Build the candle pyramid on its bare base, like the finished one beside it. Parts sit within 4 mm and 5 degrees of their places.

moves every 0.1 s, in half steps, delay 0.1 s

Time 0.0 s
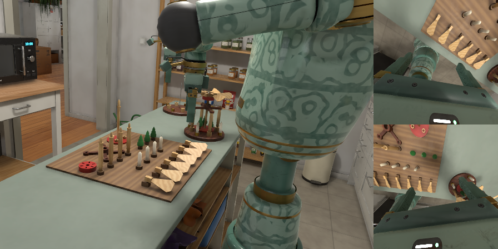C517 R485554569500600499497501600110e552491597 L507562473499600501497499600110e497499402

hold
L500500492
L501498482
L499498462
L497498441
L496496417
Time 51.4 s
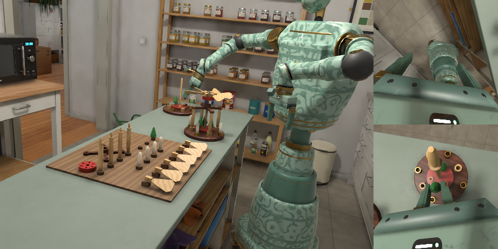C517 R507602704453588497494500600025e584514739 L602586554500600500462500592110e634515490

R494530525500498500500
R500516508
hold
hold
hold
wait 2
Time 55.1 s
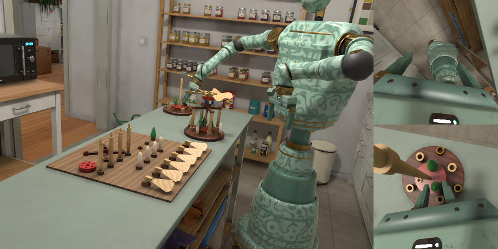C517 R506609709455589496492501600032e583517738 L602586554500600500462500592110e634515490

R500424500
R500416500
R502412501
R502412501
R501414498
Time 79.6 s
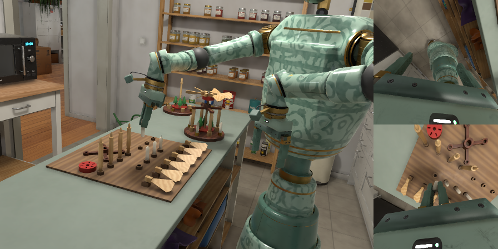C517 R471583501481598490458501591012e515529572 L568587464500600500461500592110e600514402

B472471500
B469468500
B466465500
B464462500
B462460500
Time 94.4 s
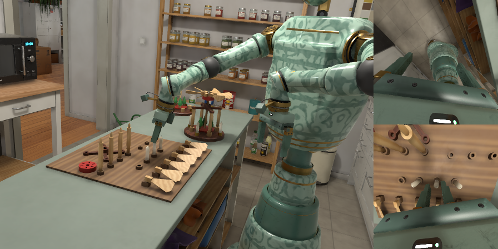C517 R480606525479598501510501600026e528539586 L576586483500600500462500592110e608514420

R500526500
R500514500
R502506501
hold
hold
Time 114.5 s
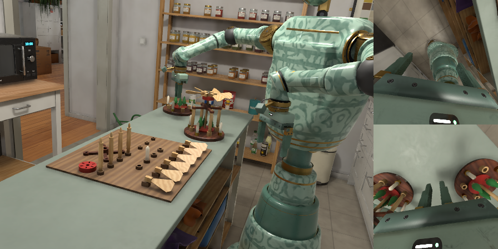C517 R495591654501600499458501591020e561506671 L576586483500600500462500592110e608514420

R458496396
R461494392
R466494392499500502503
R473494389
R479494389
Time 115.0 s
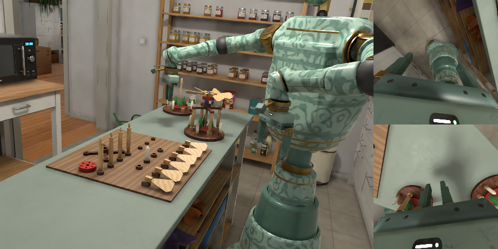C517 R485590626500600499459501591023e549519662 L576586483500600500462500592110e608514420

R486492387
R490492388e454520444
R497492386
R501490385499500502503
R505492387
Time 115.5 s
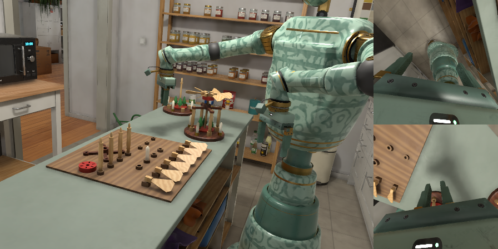C517 R482588597500600499459501591023e537526648 L576586483500600500462500592110e607514420

R505494387499500504500
R503496386496500505500
R500500387496498507500
R498504387495500509500
R495508386495500511503
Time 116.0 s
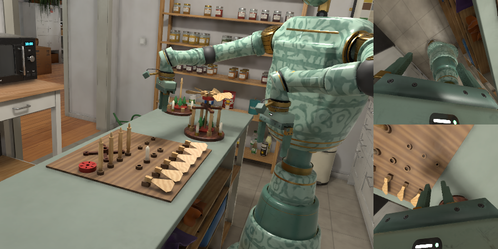C517 R483587567496600498458500591026e528530630 L576586483500600500462500592110e607514420

R491510384494500513500
R488516388493500517500
R485522389492500520500
R481526390489498522500
R479530389489498524500
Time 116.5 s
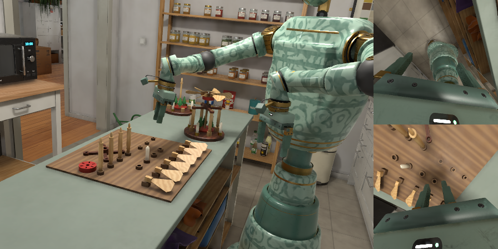C517 R480591538482598492458500591029e525535608 L576586483500600500462500592110e607514420

R478532393489500524500
R481534402489500522500
R485534418490498520500
R489530447493498515500
R492522472495500509500
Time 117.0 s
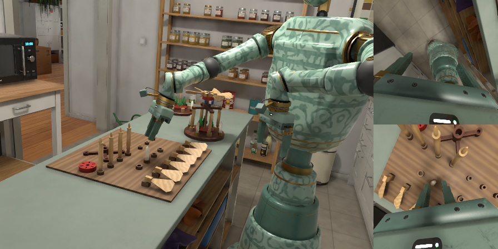C517 R475600513466593484458500591029e528540586 L576586483500600500462500592110e607514420

R497514491
R498506499499500502500
R499500502
hold
hold
hold
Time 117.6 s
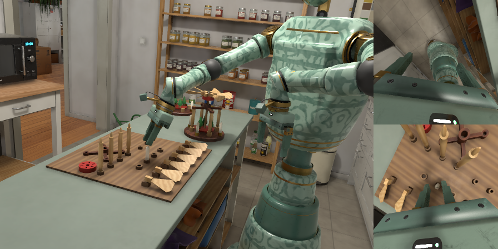C517 R474602510463591483458500591029e530541582 L576586483500600500462500592110e608514420

hold
R501500502
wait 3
R500510500
R500520500498500499500
R502532501
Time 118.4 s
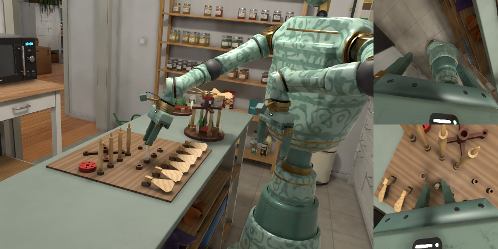C517 R474603511463591483458500591029e530541582 L576586483500600500462500592110e608514420

R502538501
R502536501
R500526500
R502514501
R502506501
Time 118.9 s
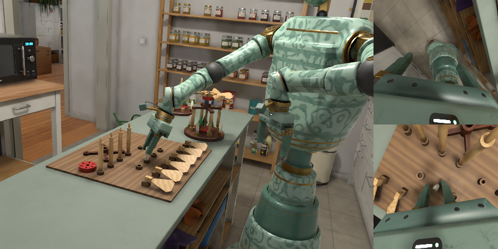C517 R474612511464591482458501591029e532544580 L576586483500600500462500592110e608514420

hold
hold
R500498500500502500481
hold
hold
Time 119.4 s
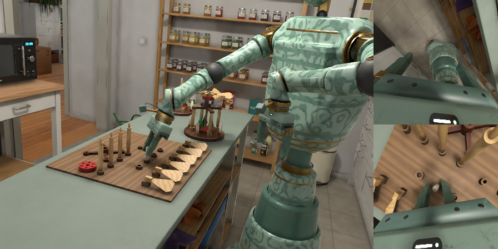C517 R474613511464591483458501591021e532544580 L576586483500600500462500592110e608514420

hold
R502496501
R502486501
R499474502
R500464508
R502458521500502500500
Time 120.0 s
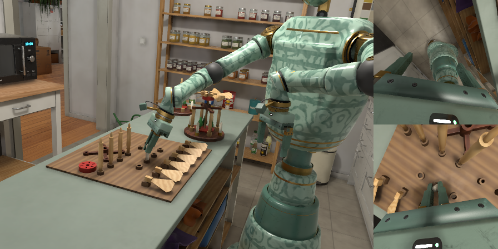C517 R474610511463591483459501591012e532544581 L576586483500600500462500592110e608514420

R500450550500508500500e480488565
R500446575500512500500e478486587
R498444596500514500500e483486599
R500446604500516500500e489484601
R499446606500516500500
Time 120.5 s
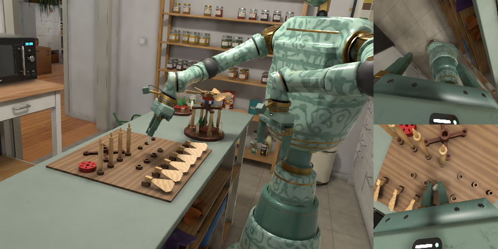C517 R474597525462591485465501594012e527541598 L576587483500600500462500592110e608514420

R501450609501516498500
R504454612501518498500
R508458613501518498500
R512464614501518498500
R516468615501516498500
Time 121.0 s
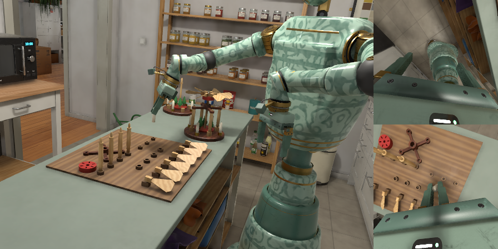C517 R475585553460591491479501598012e528535624 L576586483500600500462500592110e608514420

R519474616500516500500
R524478616500516500500
R528482617501518498500
R530484616501516498500
R532488616501516498500
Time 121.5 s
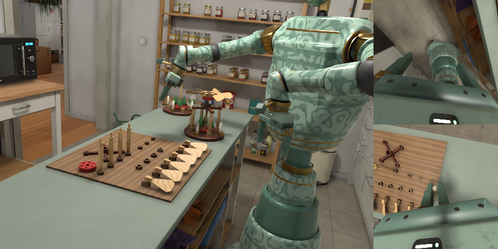C517 R480578583459591496494501600012e538527648 L576586483500600500462500592110e608514420

R534490615501516498500
R537494613501516498500
R537496613500516500500
R539496614500514500500
R541498613500514500500
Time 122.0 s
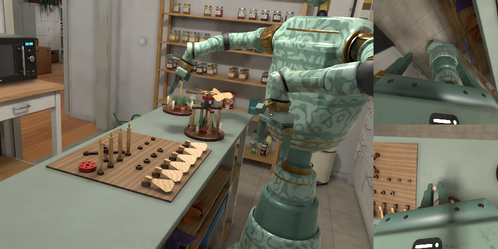C517 R489576612459591502508501600012e555511667 L576586483500600500462500592110e608514420

R541500613501516498500
R539500612502516499500
R537502613502516501500e562438515
R538504611500516500500e560444510
R537504613500516500500e555454506
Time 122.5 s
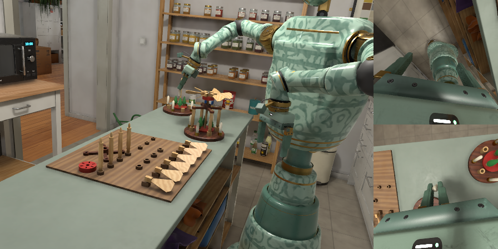C517 R499576641460591508521500598012e573492675 L576586483500600500462500592110e608514420

R536504615501516498500
R532504616500518500500
R530508616500520500500
R526510616500520500500
R521512617501522498500e510498501
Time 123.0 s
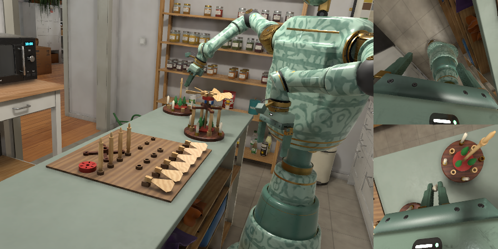C517 R507578671462591514536501593012e584482675 L576586483500600500462500592110e608514420

R515514617502524499500
R507518615502526501500
R501526615500528500500
R495534613500528500500
R492550604500528500500
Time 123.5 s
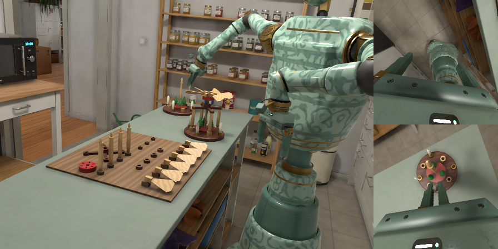C517 R511582702466592522556501583012e583485676 L576586483500600500462500592110e608514420

R491564591502526501500
R492578569502518501500
R494582546502512501500
R496566522
R498544508
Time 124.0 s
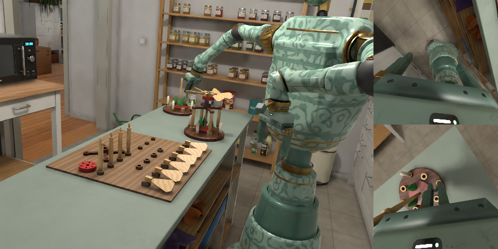C517 R509599723471591528570501571012e570502675 L576586483500600500462500592110e608514420

R500522500
hold
hold
hold
hold
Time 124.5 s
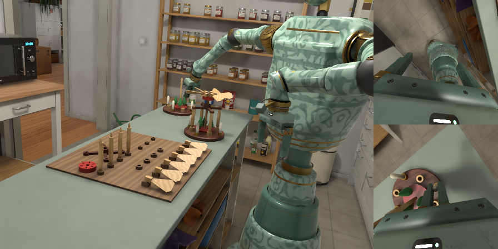C517 R509605724471591529571500570012e566507673 L576586483500600500462500592110e608514420

hold
R501500498
hold
R501500498
hold
hold
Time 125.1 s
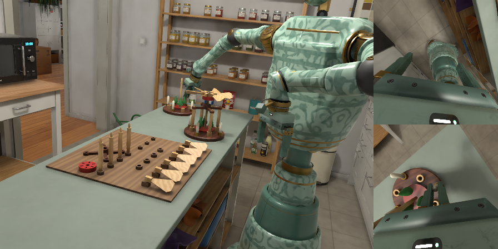C517 R508606724471591529571500570012e566507673 L576586483500600500462500592110e608514420

hold
R500502500
R500506500
R502508501
R502508501
R502510501
